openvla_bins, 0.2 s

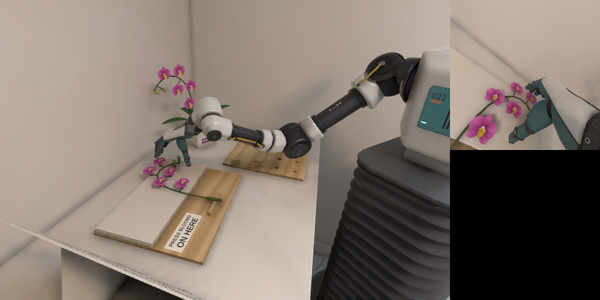R -179 30 866, -15 86 49, -95 -27 18, 96, tips 15 -12 123, 21 106 124, 4 106 125, -13 105 122, -28 100 104. Base. Camera 1333, 2 -89 -46

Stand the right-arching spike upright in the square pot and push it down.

128 128 128 128 128 128 255 128 130 129 128 126 129 128 126 128 128 127 127 128 127 129 128 128 128
